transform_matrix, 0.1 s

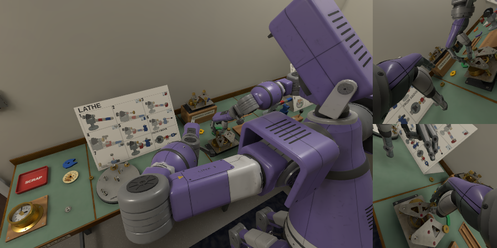R 430 64 75, -1 0 -100, 83 55 -1, 9, tips 14 35 124, 24 59 125, 6 59 125, -10 43 56. L 419 215 120, 42 -19 -89, -74 49 -45, 96, tips 15 12 123, 24 -105 124, 6 -106 125, -10 -40 66. Base. Camera -74 507 713, 66 -34 -67, -46 -89 0
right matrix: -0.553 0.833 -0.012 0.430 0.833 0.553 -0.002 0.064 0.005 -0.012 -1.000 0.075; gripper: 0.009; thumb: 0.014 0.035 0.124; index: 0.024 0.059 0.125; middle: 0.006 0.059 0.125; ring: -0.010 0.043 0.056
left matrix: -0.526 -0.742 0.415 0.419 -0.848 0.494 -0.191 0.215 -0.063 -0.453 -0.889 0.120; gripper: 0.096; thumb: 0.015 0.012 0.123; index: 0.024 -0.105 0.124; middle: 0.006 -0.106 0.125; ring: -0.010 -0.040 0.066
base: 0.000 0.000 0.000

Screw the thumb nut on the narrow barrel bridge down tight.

right matrix: -0.096 0.995 -0.004 0.430 0.995 0.096 -0.005 0.066 -0.005 -0.004 -1.000 0.076; gripper: 0.000; thumb: 0.017 0.051 0.119; index: 0.022 0.051 0.123; middle: 0.006 0.050 0.122
left matrix: -0.526 -0.742 0.416 0.419 -0.848 0.493 -0.192 0.216 -0.063 -0.453 -0.889 0.120; index: 0.024 -0.106 0.124; middle: 0.005 -0.106 0.125
